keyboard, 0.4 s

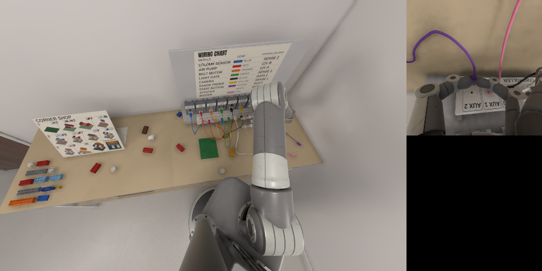R 398 860 588, -23 86 46, -96 -12 -26, 7, tips 0 -17 157, 30 126 155, 0 13 159, -30 125 157. Base. Head 33 62. Camera 924, 0 88 47, 100 0 0

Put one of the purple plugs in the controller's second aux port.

> a1 r8 w6 x7
